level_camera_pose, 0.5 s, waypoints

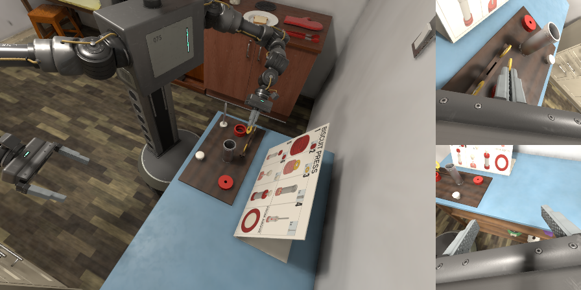R -349 513 255, 81 57 -13, -3 -18 -98, 110. L 184 695 626, -30 61 -73, -92 -39 6, 2. Base. Camera 790, 4 81 59, 100 -5 0
R413628314581557487497482402110 L546674406470561427408461506002 B500500500

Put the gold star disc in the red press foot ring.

L541673413475561425443428461000
